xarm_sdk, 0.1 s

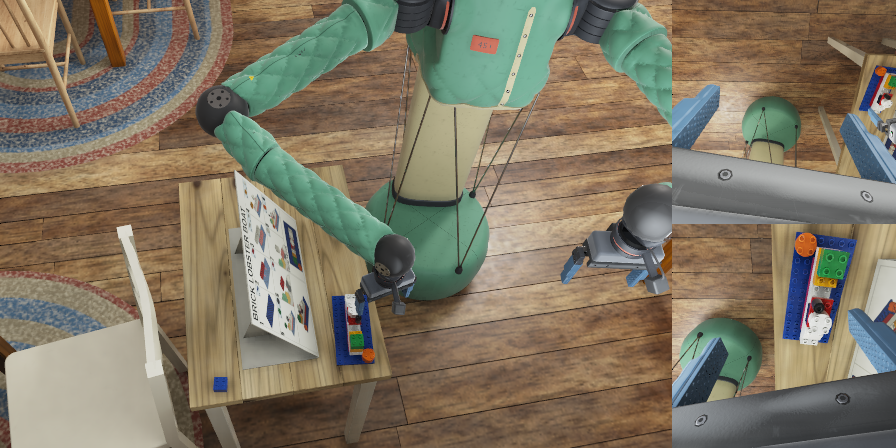R 738 -277 193, 0 0 -100, 43 -90 0, 110. L 836 77 524, 0 0 -100, 0 -100 0, 110. Base. Camera 1369 -427 1467, -55 2 -84, -3 100 5
right.set_servo_cartesian([737.9, -276.7, 193.0, -179.7, 0.1, 25.5])
right.set_gripper_position(850)
left.set_servo_cartesian([836.4, 76.6, 524.0, -179.8, 0.1, 0.0])
left.set_gripper_position(850)
base.move(0.0, 0.0, 0.0)

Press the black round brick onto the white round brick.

finish()
